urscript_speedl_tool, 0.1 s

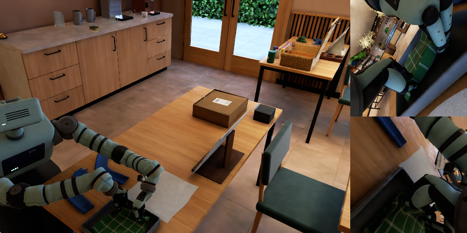R -208 939 842, 7 96 -26, 61 17 77, 0, tips 12 29 104, 18 39 105, 3 40 106. L -122 940 783, 7 96 -26, 52 19 83, 0, tips 14 -27 104, 18 -39 104, 3 -38 105. Base. Camera 968, 1 50 87, 100 -2 0

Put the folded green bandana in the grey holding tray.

speedl(in_tool([0.000, 0.000, 0.000, 0.00, 0.00, 0.00]), a=5) # right
rq_move(255) # right
set_thumb([-0.050, -0.237, 0.095]) # right
set_index([0.015, 0.154, 0.084]) # right
set_middle([-0.005, 0.116, 0.045]) # right
speedl(in_tool([0.000, 0.000, 0.000, -0.04, 0.03, 0.00]), a=5) # left
rq_move(255) # left
set_thumb([0.000, 0.000, 0.000]) # left
set_index([0.000, 0.000, 0.000]) # left
set_middle([0.000, 0.000, 0.000]) # left
set_base([0.000, 0.000, 0.00])
